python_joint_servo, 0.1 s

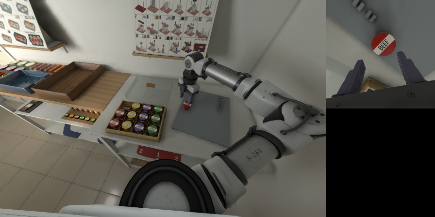R joints 66 103 -87 106 103 -89 93, 712 -98 92, 0 0 -100, -79 -61 0, 58. Torso joints 607. Base. Camera 247 5 535, 65 4 -76, 6 -100 0
arm.servo_j([1.149, 1.799, -1.514, 1.850, 1.804, -1.559, 1.625])
arm.gripper.move(0.058)
torso.move(0.607)
base.move(0.000, 0.000, 0.000)

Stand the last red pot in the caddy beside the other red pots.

arm.servo_j([1.170, 1.796, -1.516, 1.831, 1.798, -1.565, 1.584])
